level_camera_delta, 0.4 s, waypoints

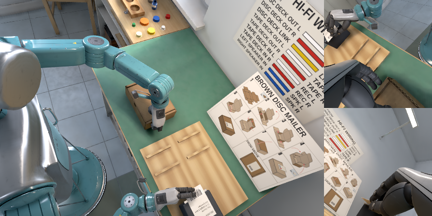R 225 795 50, 93 34 13, 34 -94 4, 0, tips 14 40 124, 21 52 126, 4 53 126. L 73 798 343, -15 91 38, -32 -41 85, 47, tips 15 -16 124, 21 -78 125, 4 -78 125. Base. Camera 1660, 13 89 44, 99 -14 0

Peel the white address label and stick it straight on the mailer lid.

R499501501500500500500t502507498i500494498m500497499 L467502520499524500501t500500500i500500500m500500500 B500501500
